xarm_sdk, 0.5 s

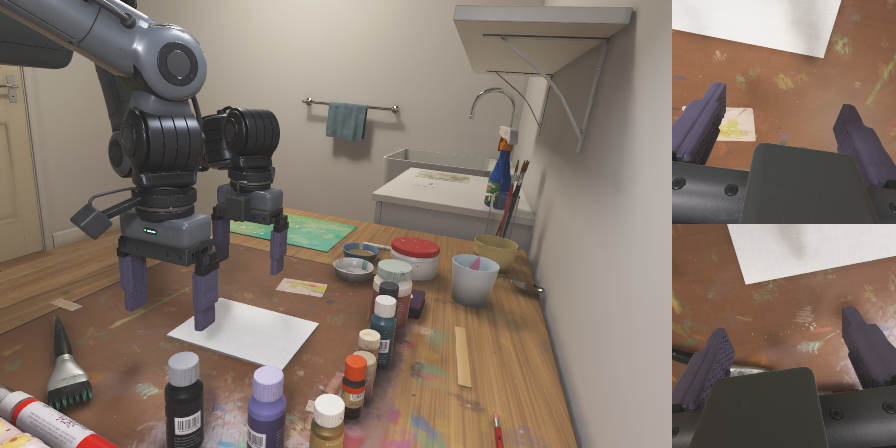R 505 -116 68, 1 0 -100, 100 0 1, 94. L 506 72 68, 1 0 -100, -100 0 -1, 94. Base. Camera 836 -490 332, -30 91 -29, 94 33 8
right.set_servo_cartesian([505.4, -116.4, 68.1, 179.6, 0.1, 89.9])
right.set_gripper_position(850)
left.set_servo_cartesian([506.1, 71.6, 68.0, -179.7, -0.2, -90.0])
left.set_gripper_position(850)
base.move(0.0, 0.0, 0.0)

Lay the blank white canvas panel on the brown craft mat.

right.set_servo_cartesian([477.6, -129.0, 86.9, 179.8, 0.2, 89.9])
left.set_servo_cartesian([477.5, 85.1, 86.8, -179.9, -0.1, -90.0])
